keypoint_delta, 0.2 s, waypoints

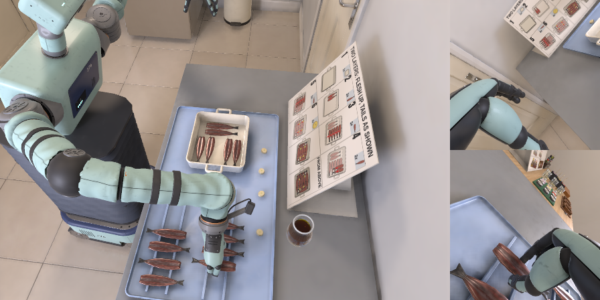R -23 783 233, 1 100 0, -15 0 -99, 11, tips 13 23 104, 12 57 105, 5 36 60. L -87 602 1015, 0 100 0, -98 0 20, 81, tips 13 10 103, 18 -89 104, 3 -90 105. Base. Camera 827, 0 81 59, 100 0 0

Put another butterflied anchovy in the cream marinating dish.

R500474524497499489505499511t500503499i500497499m500500499 L500500500 B500500500
